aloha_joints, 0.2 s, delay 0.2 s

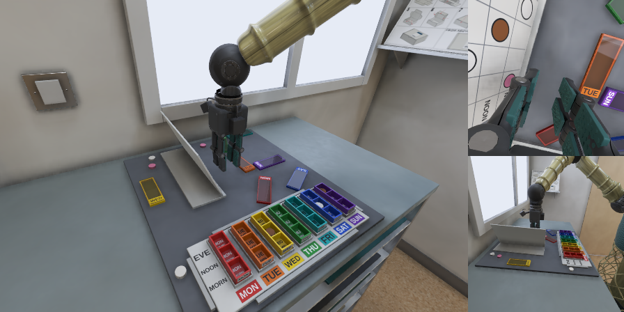R joints 131 23 33 99 -50 -54 61, 768 -151 75, 0 0 -100, -30 -95 0, 30. Torso joints 625. Base. Camera 447 229 398, 52 -67 -53, -77 -64 4
[2.291, 0.401, 0.568, 1.736, -0.870, -0.941, 1.056, 0.27, 0.625, 0.000, 0.000, 0.000]

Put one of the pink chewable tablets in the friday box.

[2.180, 0.401, 0.592, 1.491, -0.847, -1.028, 0.903, 0.27, 0.625, 0.000, 0.000, 0.000]
